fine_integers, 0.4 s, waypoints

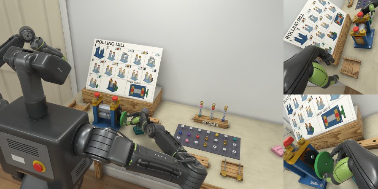R 460 -126 65, 1 93 -36, 100 -1 1, 31, tips 13 14 124, 15 77 125, 6 44 75, -10 40 66, -21 39 59. L 453 258 274, 0 0 -100, -71 70 1, 35, tips 15 -22 124, 24 -71 125, 6 -72 125, -10 -40 66, -21 -39 59. Base. Camera -483 -546 821, 81 29 -51, 35 -94 2
45988,-12632,6487,-14809,-14757,-10203,3088,1315,1449,12420,1478,7717,12527,635,4356,7475,-968,3989,6638,-2140,3880,5920,45308,25754,27354,12090,-28982,-77,3463,1525,-2184,12443,2387,-7125,12504,638,-7168,12507,-974,-4013,6563,-2105,-3936,5921,0,0,0

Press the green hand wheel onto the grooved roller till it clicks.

45760,-14679,8367,-14503,-14685,-10138,5489,2360,-73,12378,1651,9501,12478,608,4364,7445,-971,3994,6667,-2117,3881,5923,45504,26278,27141,12079,-28966,-50,3496,1510,-2195,12443,2389,-7160,12504,628,-7176,12510,-981,-4010,6570,-2077,-3940,5927,26,132,46
